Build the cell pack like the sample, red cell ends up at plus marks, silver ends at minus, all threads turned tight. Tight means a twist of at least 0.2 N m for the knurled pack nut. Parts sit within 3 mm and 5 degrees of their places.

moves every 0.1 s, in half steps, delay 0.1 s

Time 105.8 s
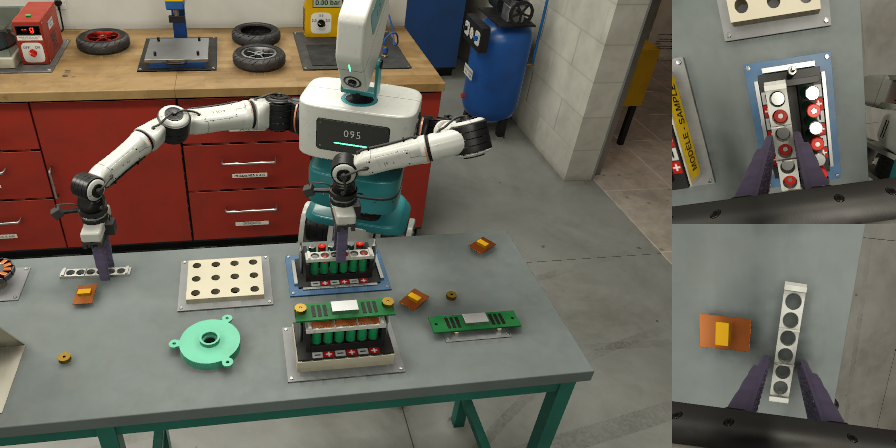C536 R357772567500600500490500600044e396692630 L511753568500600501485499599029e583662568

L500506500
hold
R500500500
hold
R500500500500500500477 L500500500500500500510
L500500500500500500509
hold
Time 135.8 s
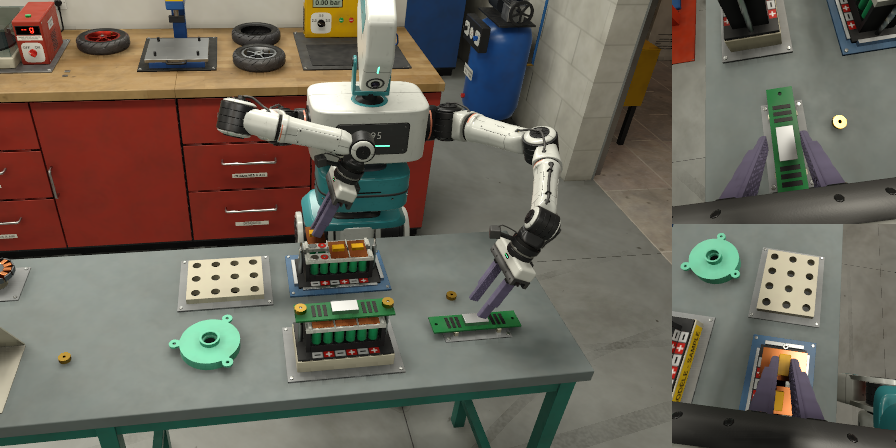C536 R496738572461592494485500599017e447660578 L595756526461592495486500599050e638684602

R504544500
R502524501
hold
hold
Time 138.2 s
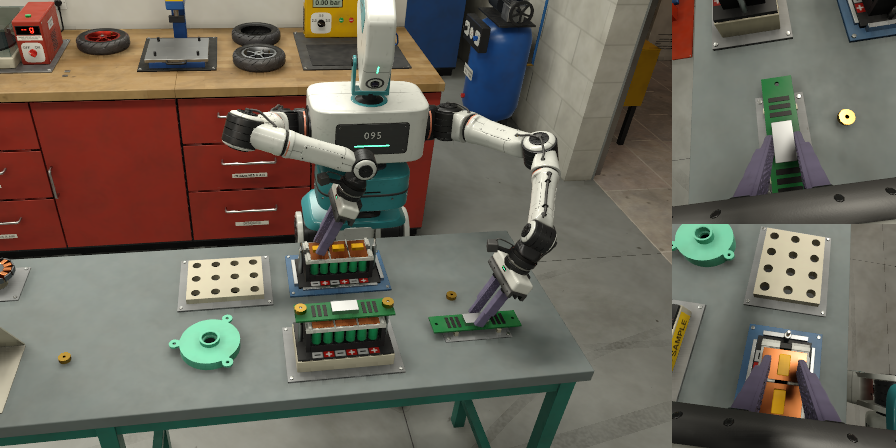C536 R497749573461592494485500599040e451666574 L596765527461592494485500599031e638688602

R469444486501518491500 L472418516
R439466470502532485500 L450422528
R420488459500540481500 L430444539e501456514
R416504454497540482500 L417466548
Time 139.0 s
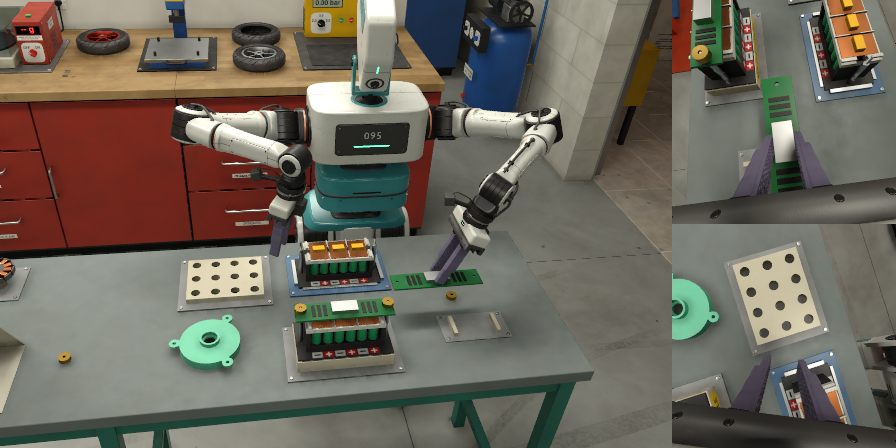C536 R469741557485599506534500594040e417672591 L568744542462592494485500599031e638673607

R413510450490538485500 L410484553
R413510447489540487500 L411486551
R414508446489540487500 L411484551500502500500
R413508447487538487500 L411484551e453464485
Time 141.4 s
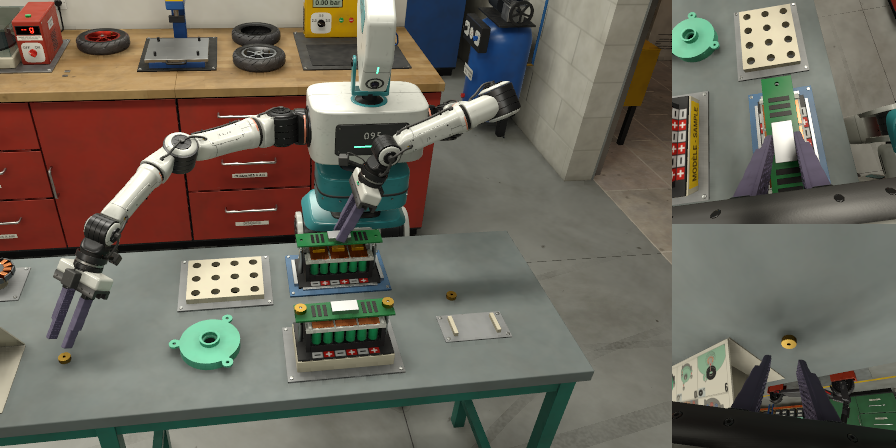C536 R354760491465577447583500445040e407694595 L510740575462592494486500599031e604653599

hold
R503500499
R503504499
R505524499 L498502499502498501500
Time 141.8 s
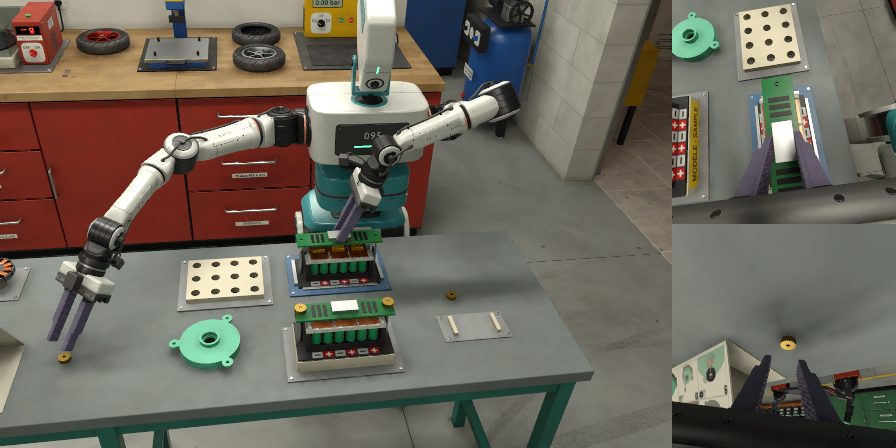C536 R354760490464576446583500444040e407695595 L510740575461592494486500599031e604653599

R510544499 L498506499
R507546500 L499516497
R502536501 L500526500
R500520500 L500524500
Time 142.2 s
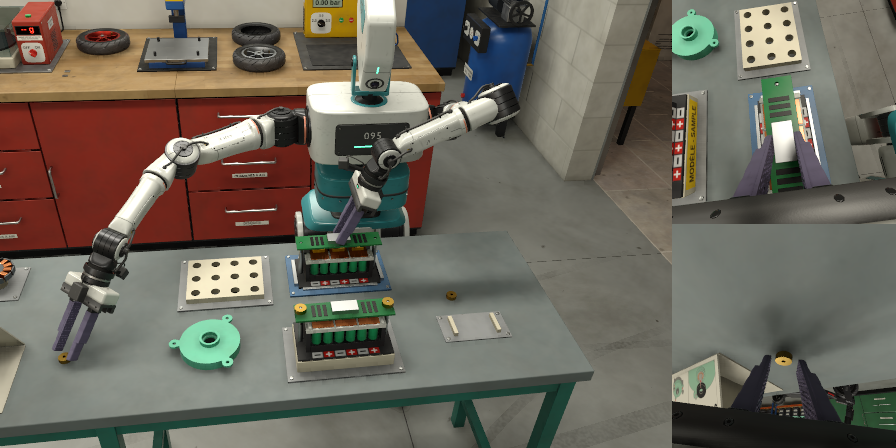C536 R356768490464576446583500444040e408697594 L510743574461592495485499599031e604654598

L500516500
hold
hold
hold
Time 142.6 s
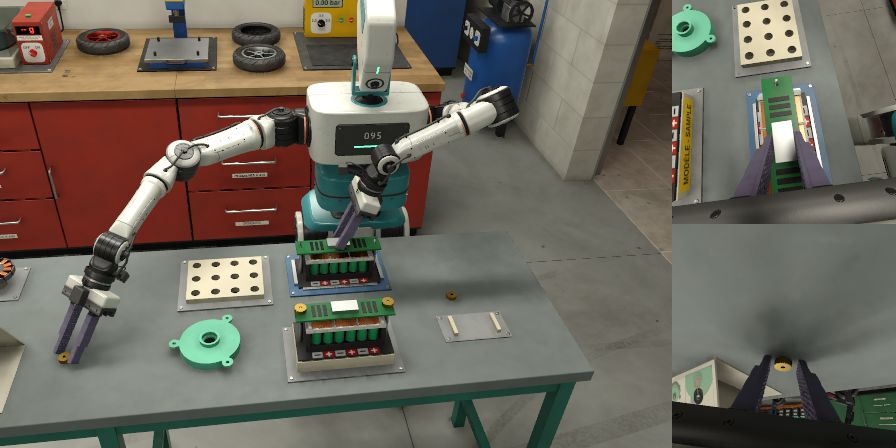C536 R356770490464576446583500444040e408699593 L510746574461592494485499599031e603655597

R500500500500502500477 L500500500500500500510
L500500500500500500509
hold
hold
hold
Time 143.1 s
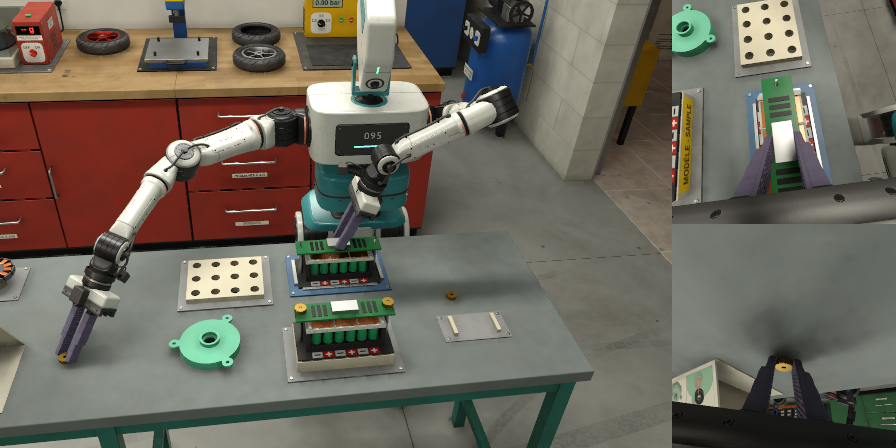C536 R356770490464576447583500444025e408699593 L510746574461592494485500599037e603655597

hold
R502482501 L505486499501494498500
R506450506500500500490 L513458494500482496500e501464526
R521432515500502500500 L533454487501468494500e505450538
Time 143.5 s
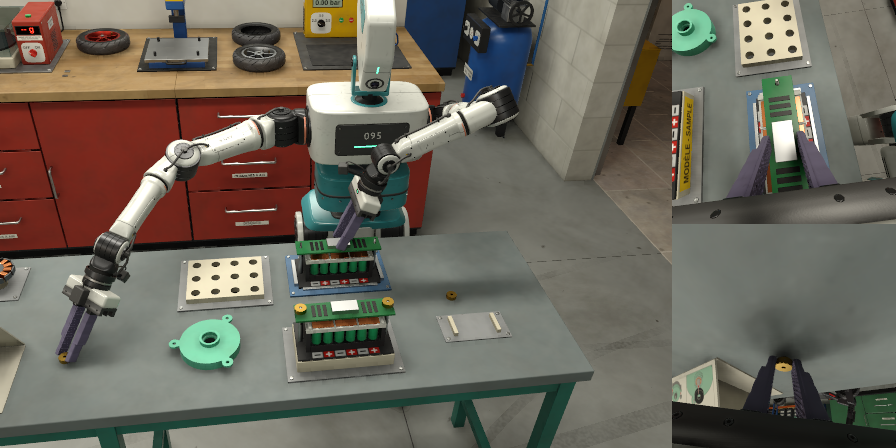C536 R356769490464576447583500444025e408698594 L510745574462592494483499599040e603655597

R545436530500504500500e463466557 L564476480503456490500
R567452540500506500500e460484567 L586498470504448489500
R580470546500506500500e466502561 L595508466504444489500
R587482553501506498500e473506556 L597512467506442490500
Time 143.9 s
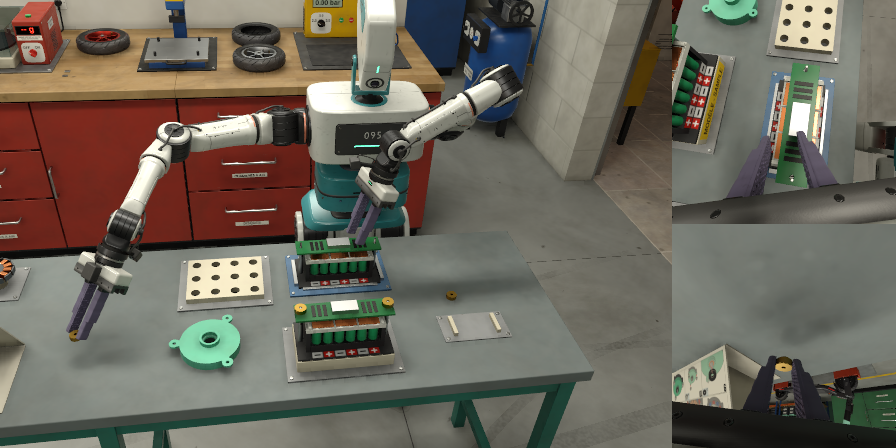C536 R365756496462576448581500441024e401691605 L523739570471595485453499588040e606645606

R591486555501506498500 L599514468508442491500
R591490555501506498500 L597514470508442491500
R591490555503506499500 L597512470510442492500e531510502
R591490555503504499500 L597512470511442493500e551532489
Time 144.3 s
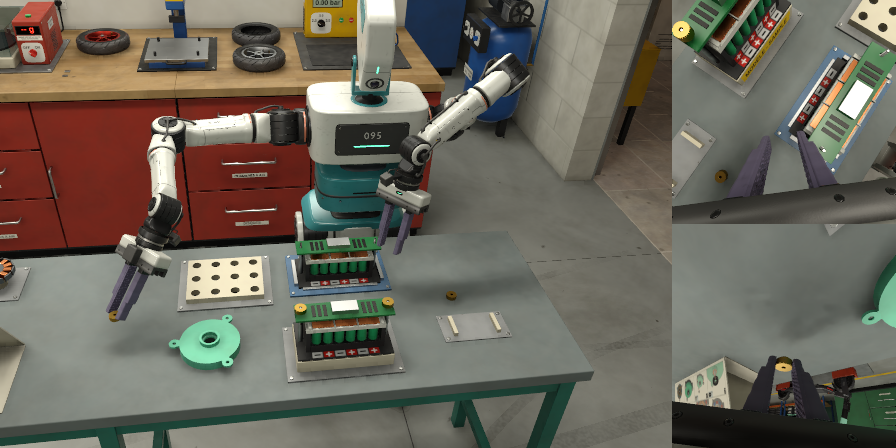C536 R385752508460576449578500438024e396693616 L545742563485597481419499559040e610641612

R592490556501504498500 L599516471511442493500e558544486
R591490558501506498500 L596516472510442495500e558552486
R591490558503506499500 L593516474512442496500e558556488
R592490556503506499500 L587526476513442498500e552562487
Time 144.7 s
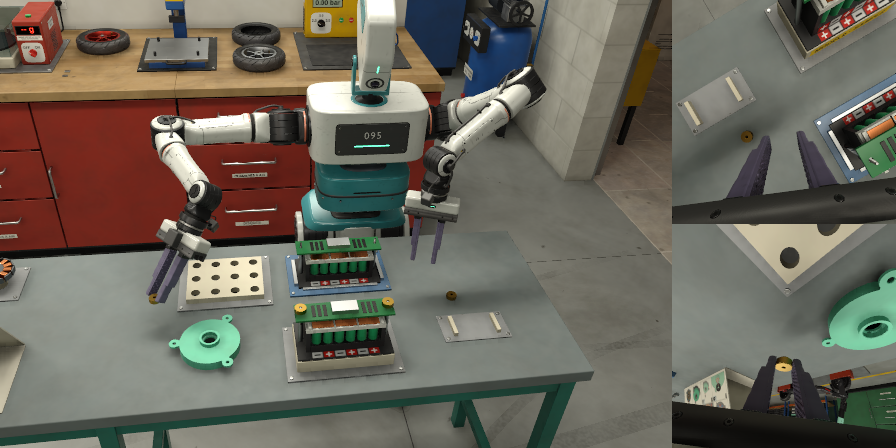C536 R405749521458576450576499435024e394694619 L566745556497599486402499518040e623650610

R592490553503506499500 L576546478512442500500e541564483
R591490555503506499500 L558562486512442500500e526556481
R591490558503506499500 L530562493511442502500e511550478
R591492558503506499500 L510550499508452502500e501536482
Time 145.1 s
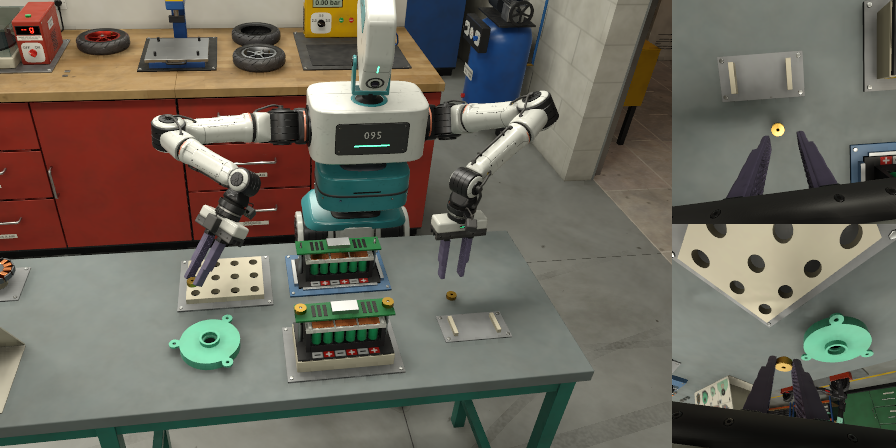C536 R425746533456576452573499432024e397690613 L583754552501600496404500473040e632663606

R592492556503506499500e541456436 L502524501504476500500
R592490556503506499500 L500506500502494501500
R591488558504506500500
R593492559504506500500e577452423
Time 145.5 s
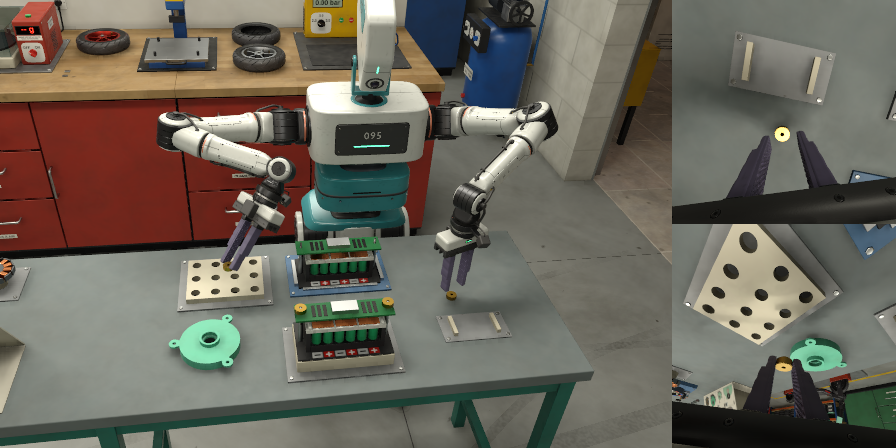C536 R445743545454576454570499428024e405682600 L585761552500600500412500452040e632668604

R594492557503506499500e592426432
R592490556503506499500e610410445
R593488559503506499500e620408460
R590490556504506498500e624418477
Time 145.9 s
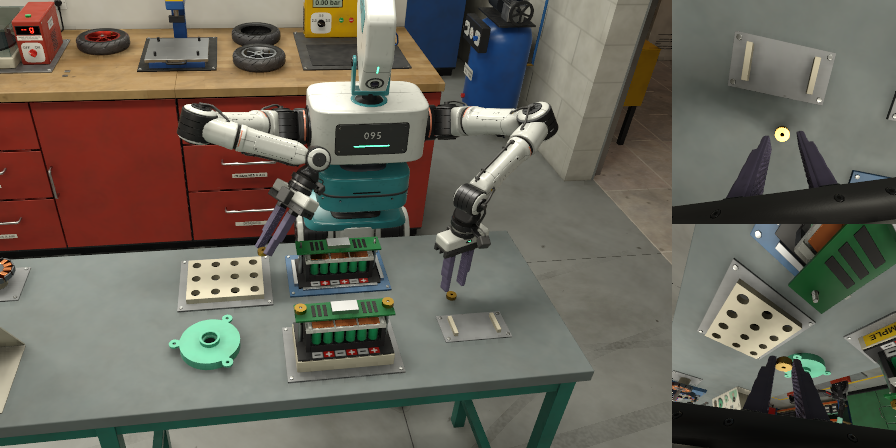C536 R465740557452576456567499426024e425667586 L585761552500600500412500452040e632668604

R581492551504508498500e617430491
R569496544e604444502
R550508530503504499500e577466504
R527516517e545488499
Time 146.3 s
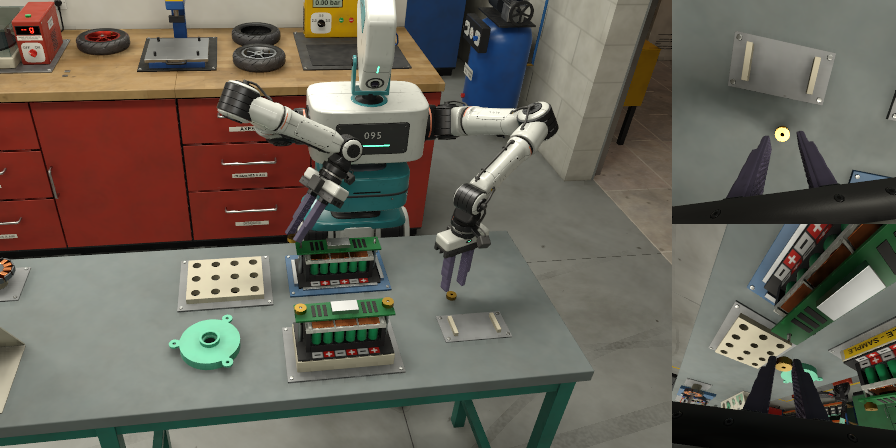C536 R482738568450576458563499423024e451651583 L585761552500600500412500452040e632668604

hold
R502504504
hold
hold
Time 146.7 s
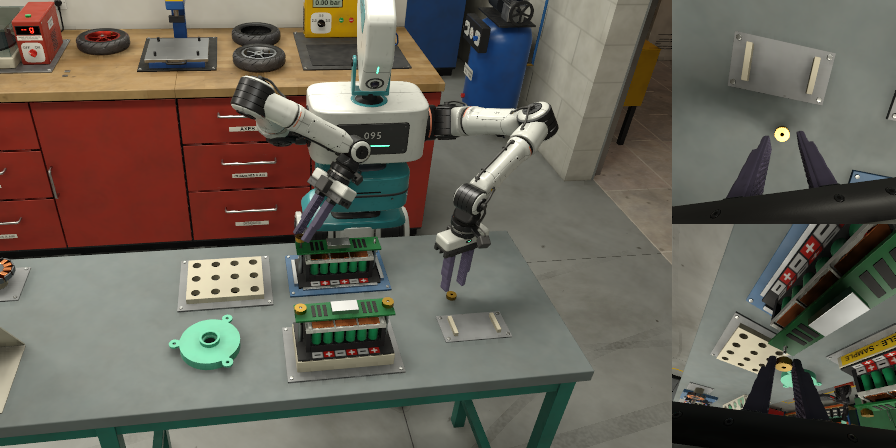C536 R485740570450576459563499422024e457649583 L585761552500600500412500452040e632668604

R502504501 L503524502
R501510503 L505546503e510528495
R502516501 L503548502e511536493
R502518501 L502536501e507530492
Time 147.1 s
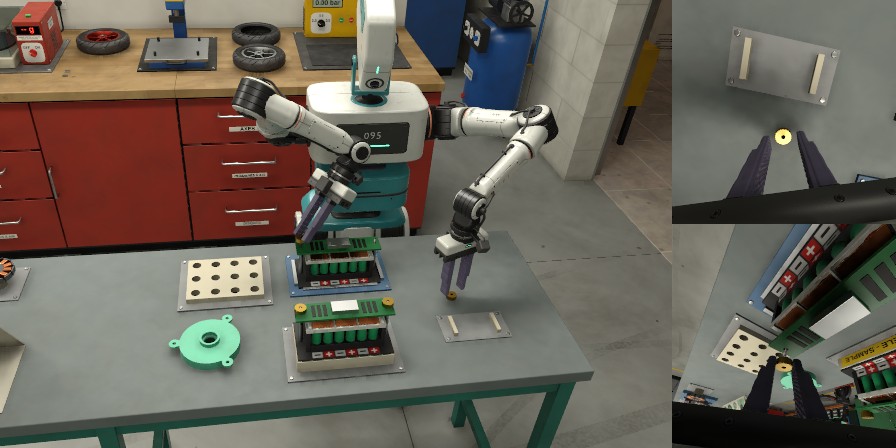C536 R485741571450576459563500422024e457650583 L585766552500600500412500452040e633671603

R500514500 L500518500
R500512500
L500500500
hold
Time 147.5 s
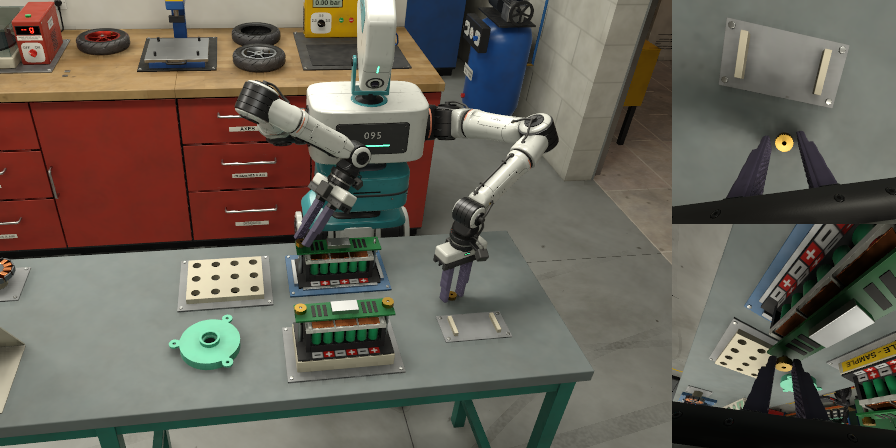C536 R486744571450576459563500422024e459651581 L585771552500600500412500452040e634675602

hold
hold
R500502500501500498510 L500500500500500500476
R500502500501500498509
hold
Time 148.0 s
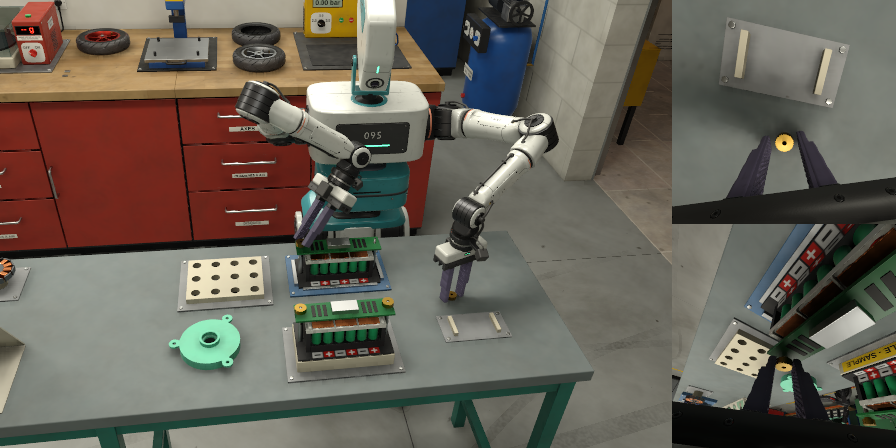C536 R486744571450576459563500422024e459651581 L586771552500600500412500452040e634675602

R500502500500500500500
hold
hold
R500490500502500497500 L497482501500496500500
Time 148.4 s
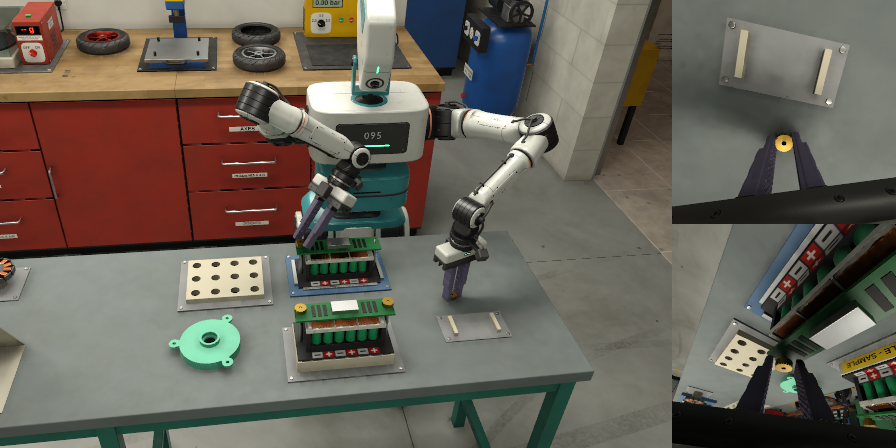C536 R486745571450576459563500422033e459651581 L586771552500600500412500452024e634675602

R501474503507500492500 L497452501500488500500
R494464506511500486500 L490428505500480500500
R489468507517500480500 L473416514500474500500
R480478509520500475500 L456420523501470498500e478448510
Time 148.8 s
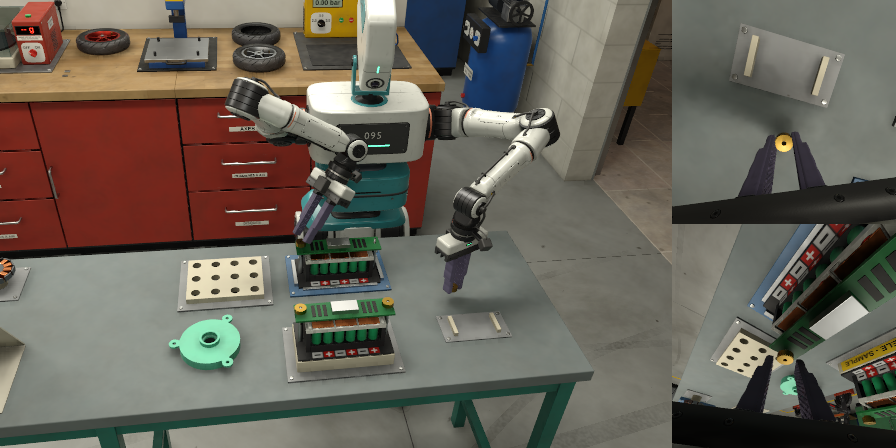C536 R485740571455581463563500422033e450650584 L585762553500600500417500444024e635671604

R472486511520500475500 L439434531501468498500
R468494514520500475500 L425452539500468500500
R468498514520500475500 L418470544500468500500
R468500514520500475500 L415478544502468501500
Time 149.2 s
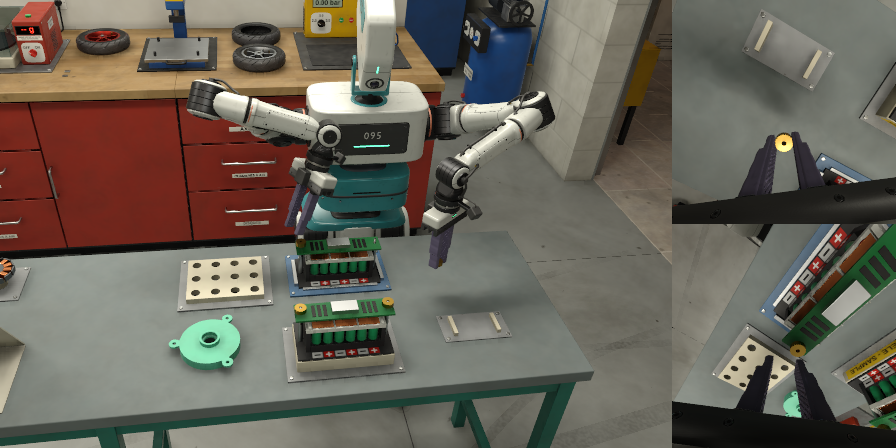C536 R480736574472593477563500422033e425657592 L572747559500600500432500426024e628661605

R471500513520500475500 L413480543502468501500e442464491
R477498512520500475500 L414482546500468500500
R479498511522500476500 L414482546499468502500
R486500508516500482500 L419482542501468503500
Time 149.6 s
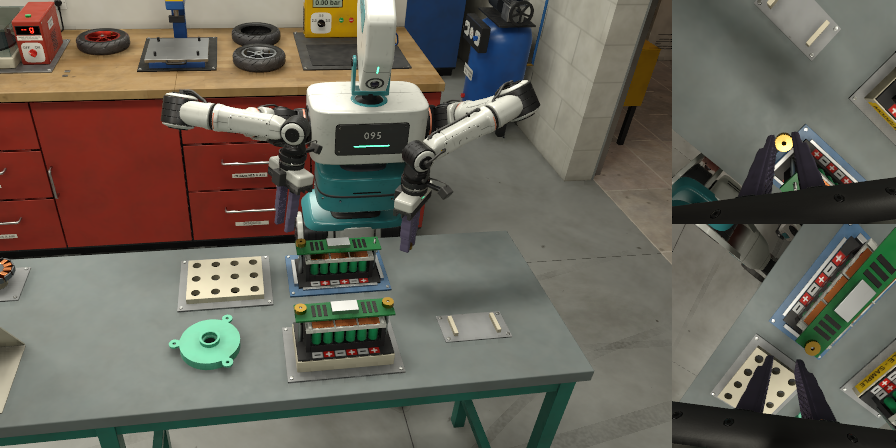C536 R473736577492599492563499422033e407670604 L552743569501600500453500412024e615653603

R493500503507500492500 L429484537502468501500
L446492528500474500500
L467506515499484502500
L484512507501490503500
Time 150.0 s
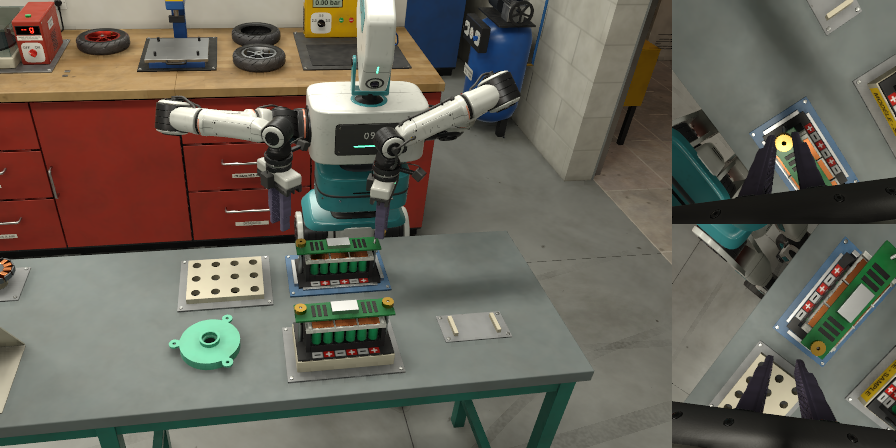C536 R471736578500600500563500422033e403675608 L537739577501600500474500403024e603648602

hold
L500502500500500500500
hold
hold
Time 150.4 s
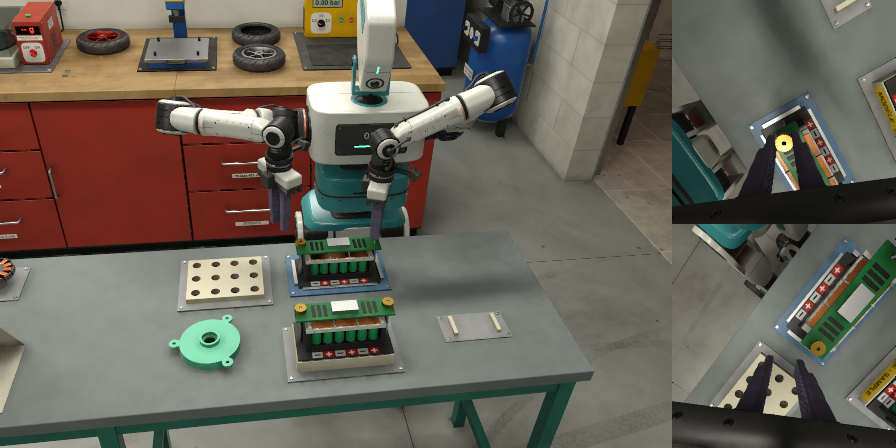C536 R471736578500600500563500422033e403675607 L534741578500600500478500402024e601648602

L501504498
L502510497
L501516498e494500499
L500518500
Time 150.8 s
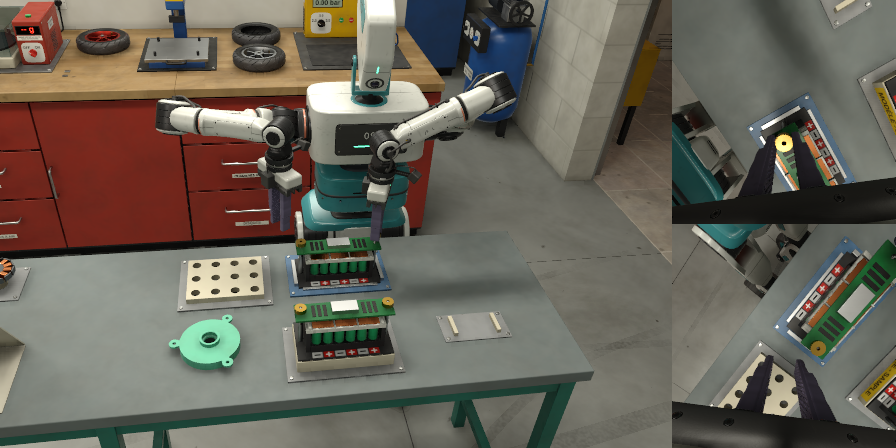C536 R471736578500600500563500422033e403675607 L535743578500600500478500403024e601648601

L501516498
L501512498
hold
L500502500
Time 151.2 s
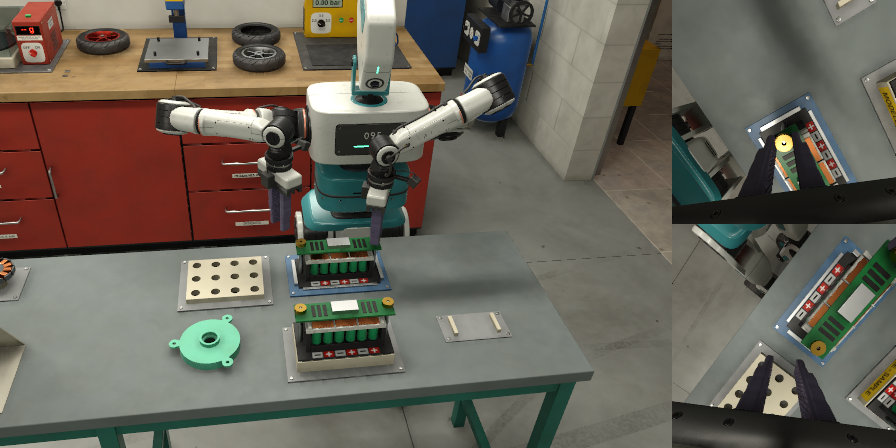C536 R471736578500600500563500422033e403675607 L535745578500600500478500403024e600649601

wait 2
R503500499500470500507
R504500498500440500500
R505500496500428500500e505494496
R507500497500428500500
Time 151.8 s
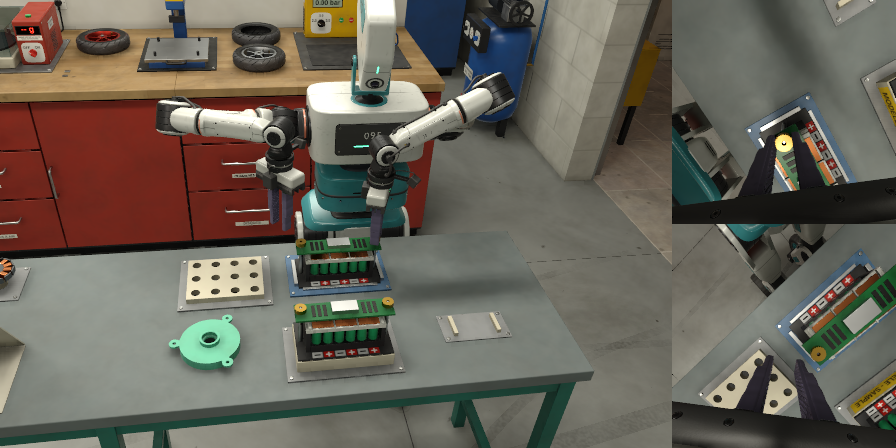C536 R472736578500600500579500438033e403676607 L535745578500600500478500403024e600649601

R507500497500428500500
R507500497500428500500
R507500497500428500500
R507500497500428500500
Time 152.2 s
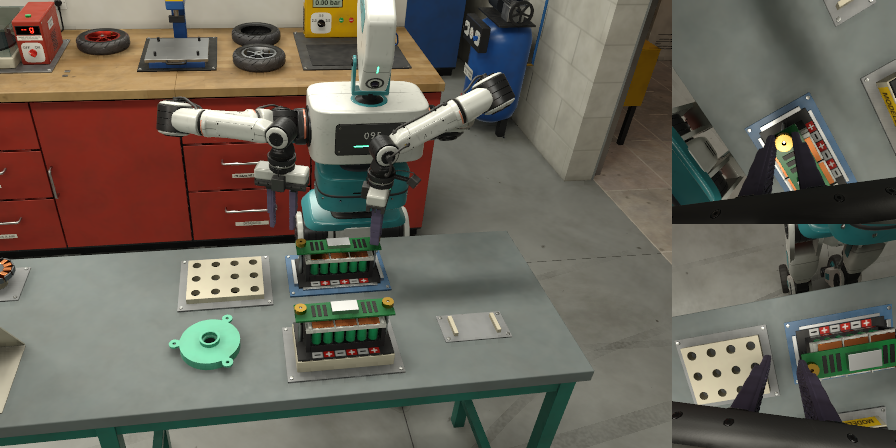C536 R473736577500600500599500489040e404675605 L535745578500600500478500403024e600649601

R507500497501428498500e502498497
R508500495501428498500
R508498495500428500500
R508500495500428500500
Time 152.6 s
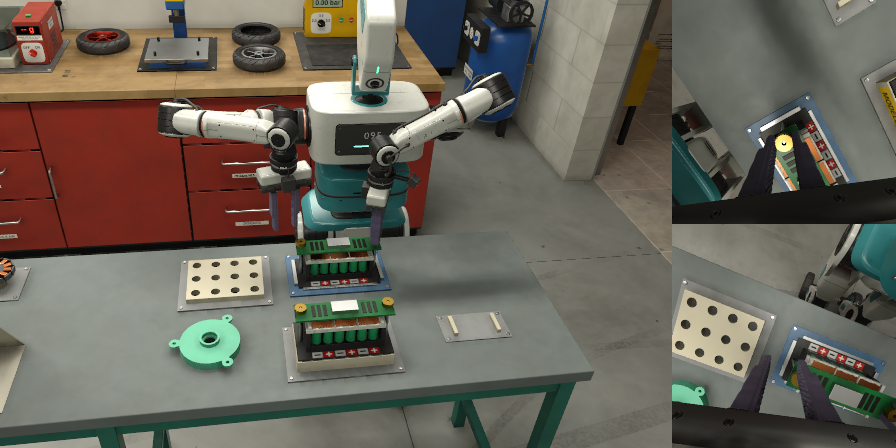C536 R475736576500600500590500543040e405675603 L535745578500600500478500403024e600649601

R509500496500428500500
R510500495498428499500
R510500495498428499500e507498492
R510500495500428500500e508496491
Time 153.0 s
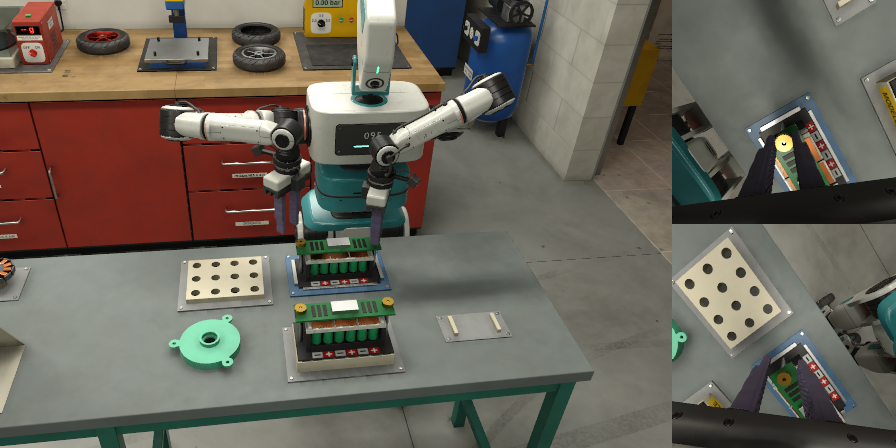C536 R477736575500600500553500584040e407676601 L535745578500600500478500403024e600649601

R510500495500428500500e509498489
R508500495500430500500
R508500495500430500500
R509500496500428500500
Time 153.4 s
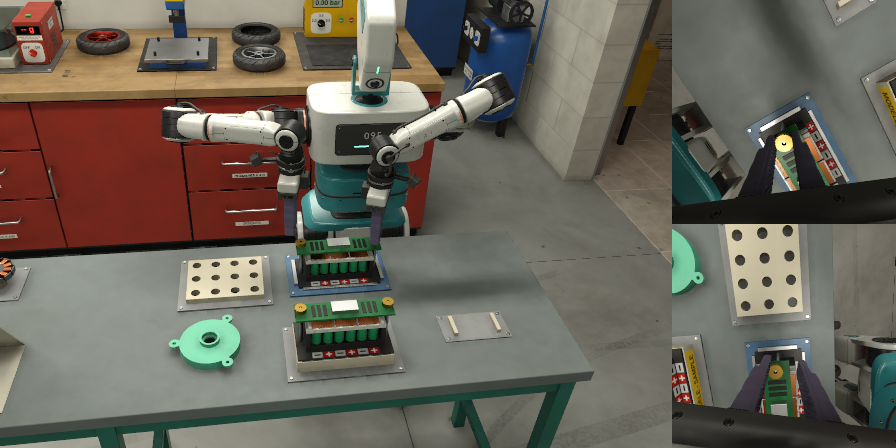C536 R479736574500600500501500600040e408676598 L535745578500600500478500403024e600649601

R510500495500428500500
R508500495500428500500e508500491
R508500495500428500500e507498492
R508500495500428500500e505502491
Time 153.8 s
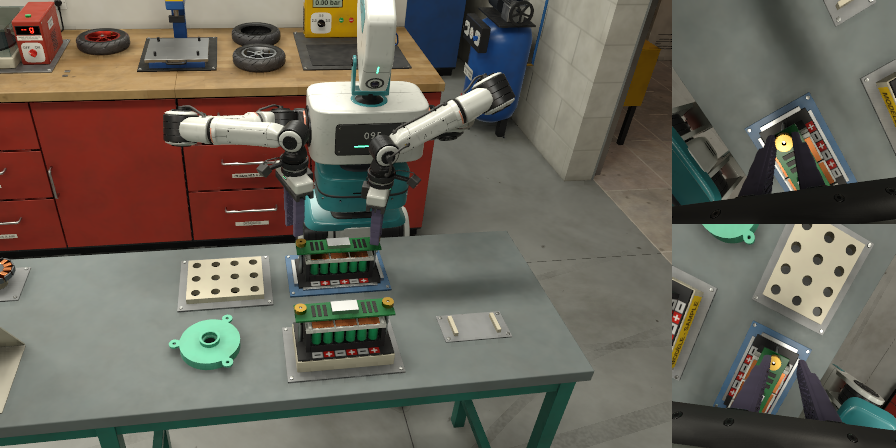C536 R481736573500600500448500586040e410677596 L535745578500600500478500403024e600649601

R508500495500428500500e505504491
R507500497500428500500e505504491
R507500497500428500500
R507500497500428500500
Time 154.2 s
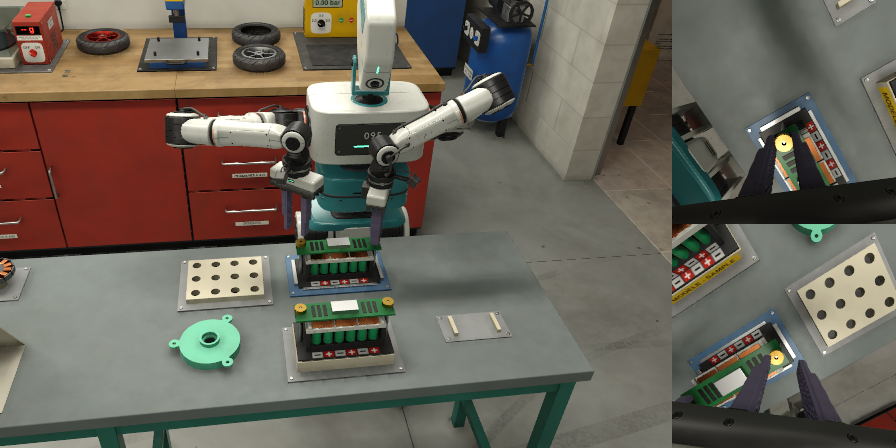C536 R483736572500600500411500545040e411677594 L535745578500600500478500403024e600649601

R507500497500428500500
R505500496500428500500e506502494
R505500496500428500500
R505500499500428500500
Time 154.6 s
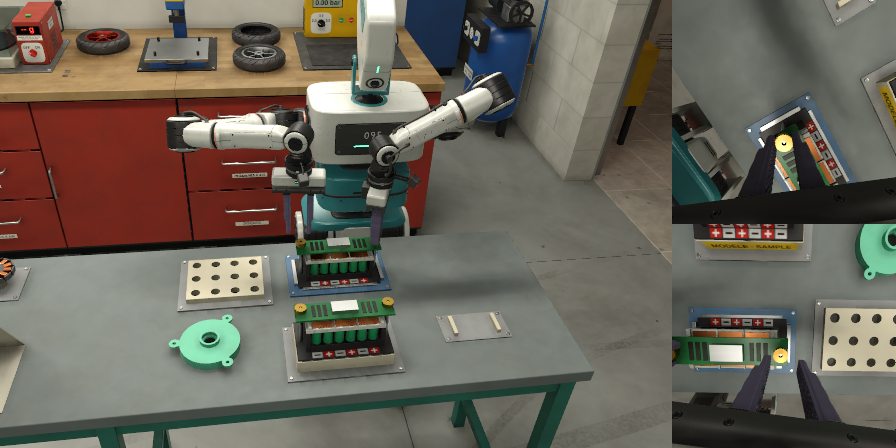C536 R484736571500600500400500491040e412679592 L535745578500600500478500403024e600649601

R504500498500428500500
R504500498500428500500e503504495
R505500496500428500500
R505500496500434500500
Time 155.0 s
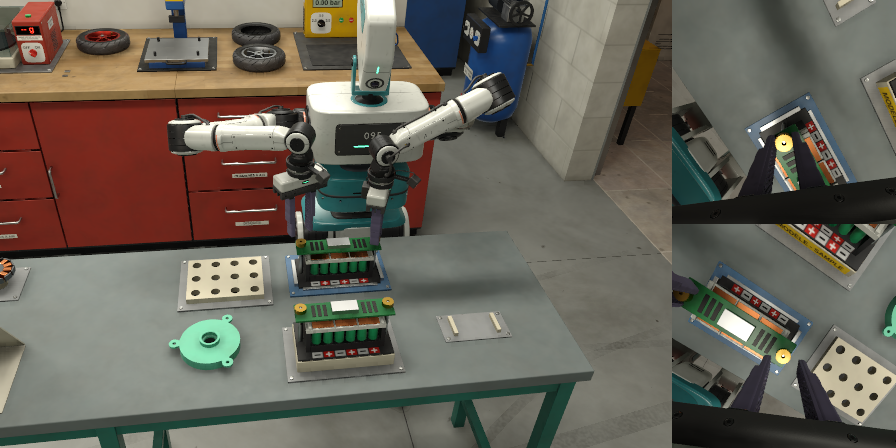C536 R485736571500600500420500440040e413680591 L535745578500600500478500403024e600649601

R503500499500460500500
R502500501500486500500
hold
hold
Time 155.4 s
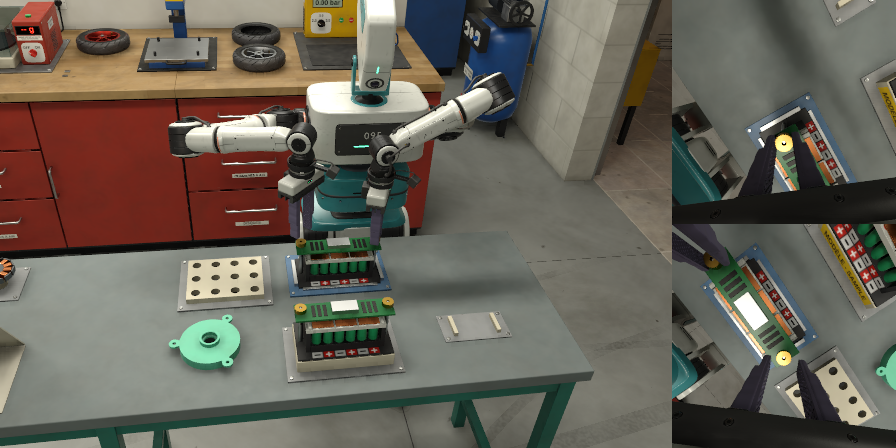C536 R486735571500600500443500418040e414681590 L535745578500600500478500403024e600649601

R498524499
R497546501
R499548502e493512503
R500536500
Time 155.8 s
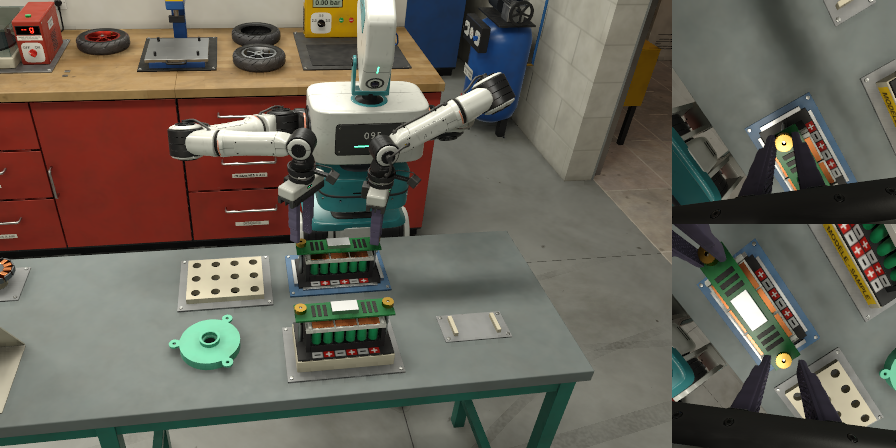C536 R485741571500600500443500418040e414683590 L535745578500600500478500403024e600649601

R500518500
R500506500
hold
hold
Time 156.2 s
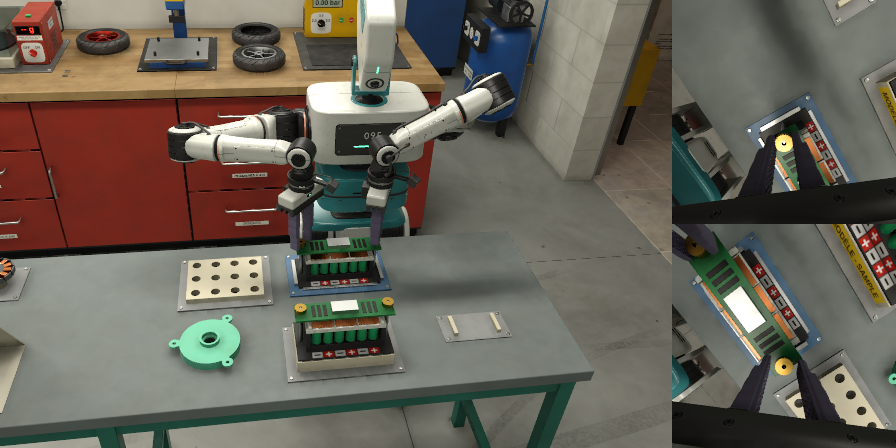C536 R486746571500600500443500418040e413684590 L535745578500600500478500403024e600649601

R500500500500500500476
hold
hold
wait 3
R500500500500524500500 L500502500500522500500
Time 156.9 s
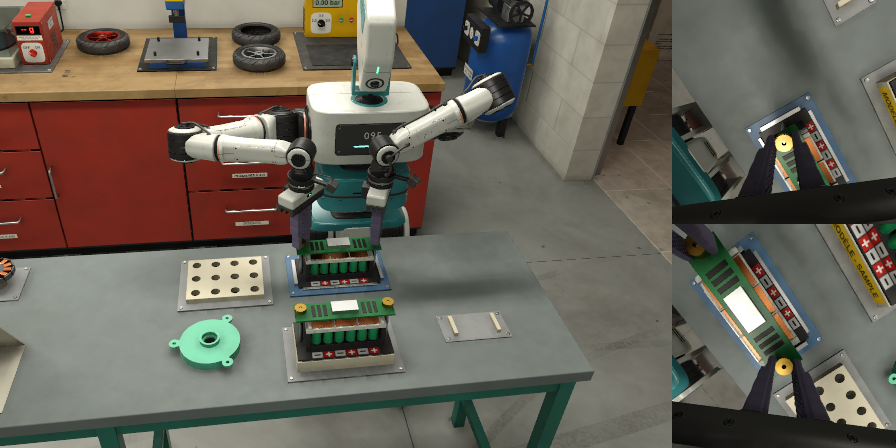C536 R485746571500600500443500418025e413684590 L535745578500600500478500403024e600649601

R500500500500566500500 L500502500500564500500
R501500498500594500500 L500502500500594500500e517530480
R500500500500602500500 L500502500500604500500
R500500500500602500500 L500502500500604500500e515532483
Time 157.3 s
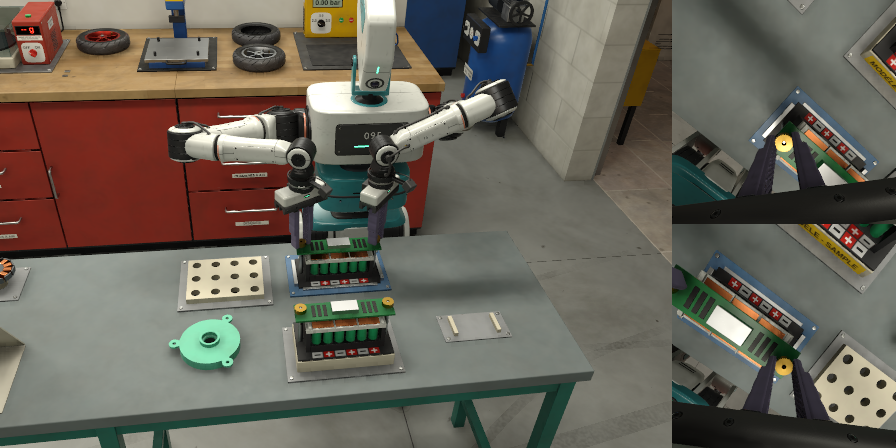C536 R485746571500600500414500449025e413684590 L535746578500600499440500420024e602653598

R500500500500602500500e500488504 L500502500502604501500
R500500500500602500500 L500502500500604500500
R500500500500602500500 L500502500500602500500e511530486
R500500500500604500500 L500502500500602500500
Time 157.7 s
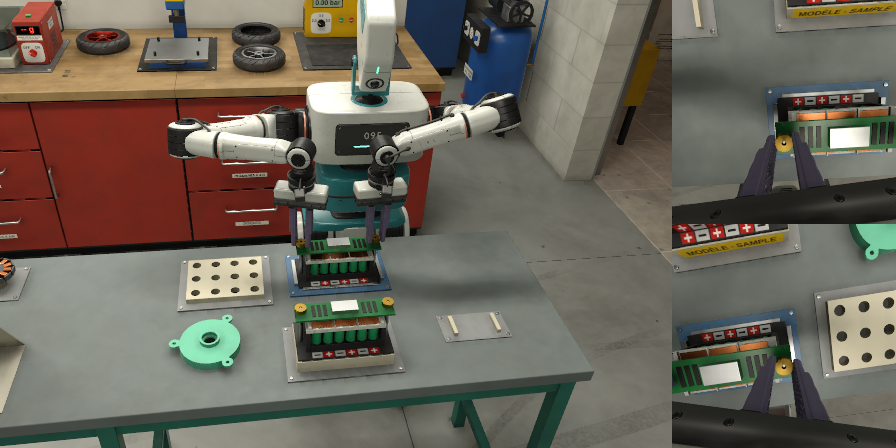C536 R486746571500600500403500525025e413682591 L535746578500600499401500486024e606660595

R500500500500604500500 L500502500500604500500e507528488
R500500500502602501500e501486503 L500502500500604500500
R500500500500602500500 L500502500500604500500
R500500500500602500500 L500502500500604500500e506526490
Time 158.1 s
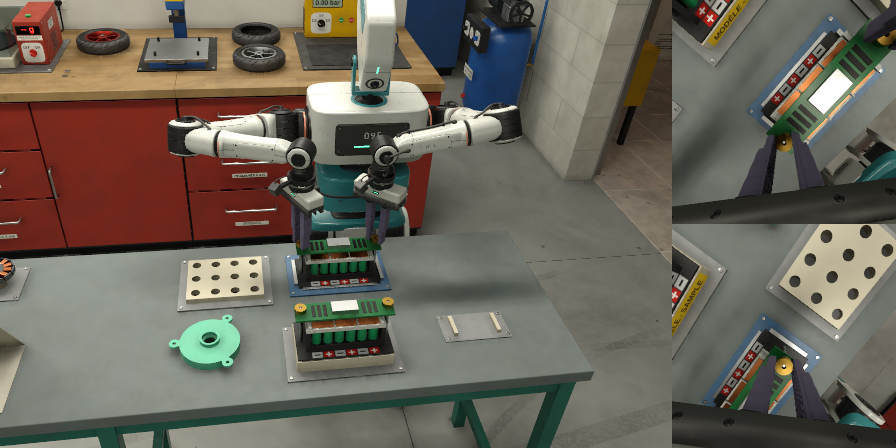C536 R486746571500600500449500586025e413680591 L534746578500600499420500560024e607666592

R500500500502602501500 L500502500500604500500
R500500500500602500500 L500502500500604500500
R500500500500604500500e500490504 L501502498500602500500e504522493
R500500500500604500500 L501502498500602500500
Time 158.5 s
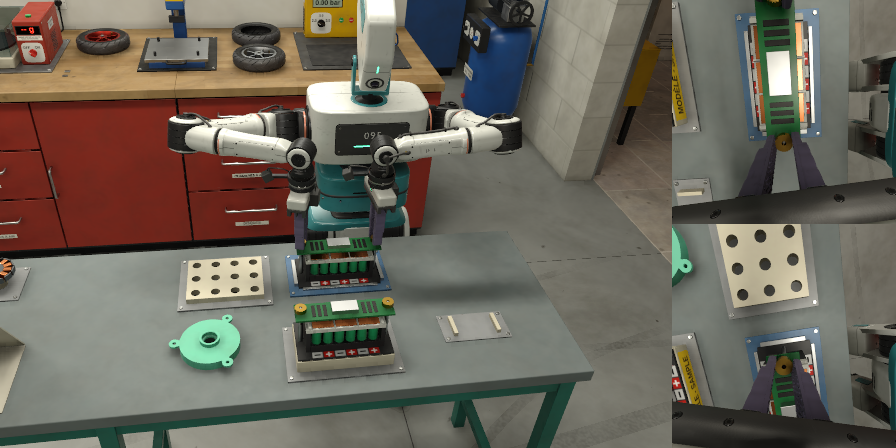C536 R486746571500600500525500597025e413679591 L534746578500600500487500599024e609672590

R500500500500602500500 L501502498500604500500
R500500500500602500500e501488503 L501502498500604500500e500516496
R500500500500602500500 L501502498500602500500
R500500500500602500500 L501502498500602500500
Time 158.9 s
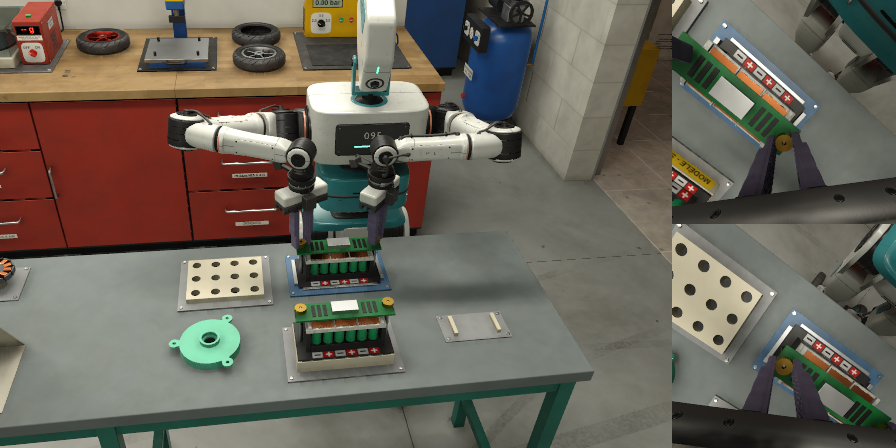C536 R486746571500600500586500550025e413676592 L534746578500600500561500579024e609676589

R500500500500602500500e502488504 L501502498500602500500
R500500500500602500500 L501502498500602500500e502516497
R500500500501604498500 L501502498500602500500
R500500500500604500500 L501502498500604500500
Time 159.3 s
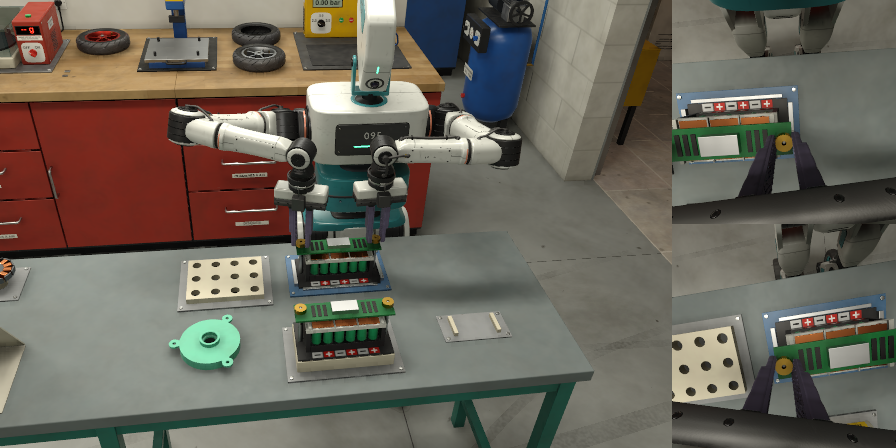C536 R485746571500600500597500475025e414674593 L535746578500600500599500513024e609680588

R500500500500602500500e502488504 L501502498500604500500e499514497
R500500500500602500500 L501502498500602500500
R500500500500602500500 L501502498500602500500
R500500500500580500500 L501502498500578500500
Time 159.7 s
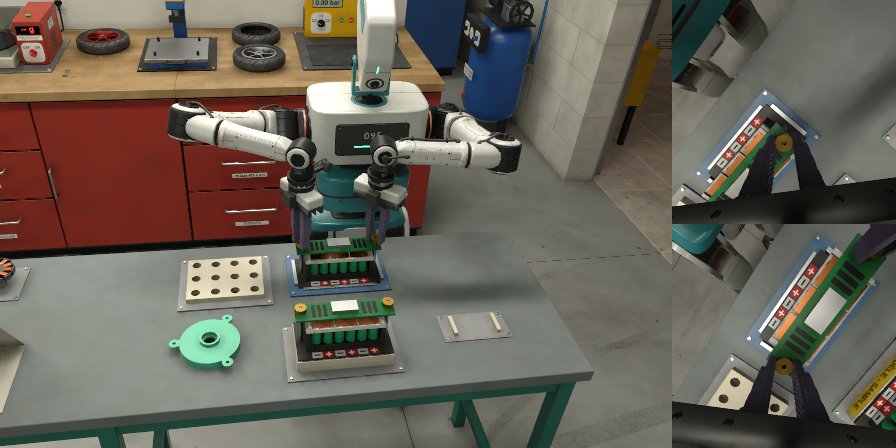C536 R485746571500600500550500414025e414672594 L535746578500600500579500439024e609683587

R500500500500538500500 L500502500500536500500
L500502500500510500500
hold
hold
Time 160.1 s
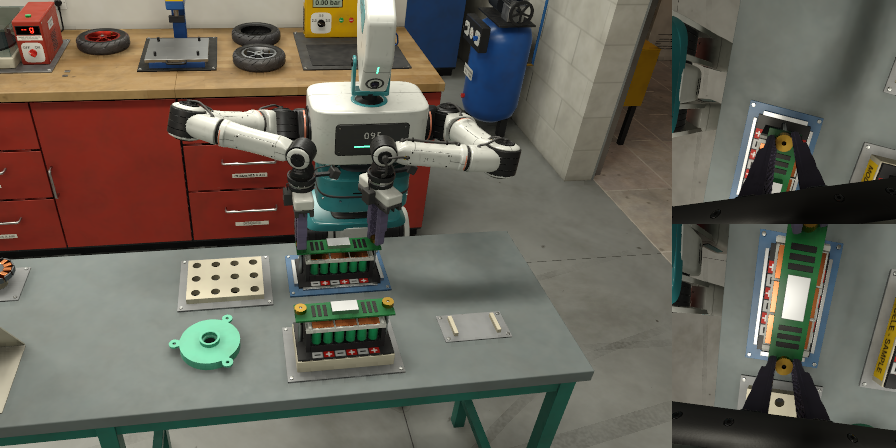C536 R485746571500600500516500401025e414671594 L535746578500600500552500415024e609686586

R500500500500500500510 L500502500500498500510
hold
hold
hold
hold
